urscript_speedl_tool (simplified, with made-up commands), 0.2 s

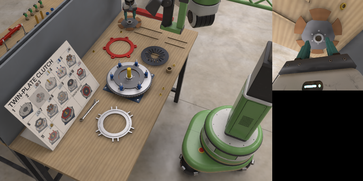R -43 1196 1630, 0 100 0, -96 0 -28, 52. Base. Camera 1250, 0 79 62, 100 0 0

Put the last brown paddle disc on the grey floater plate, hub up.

speedl(in_tool([-0.004, -0.001, -0.003, 0.00, 0.00, 0.00]), a=5)
rq_move(113)
set_base([0.000, 0.000, 0.00])
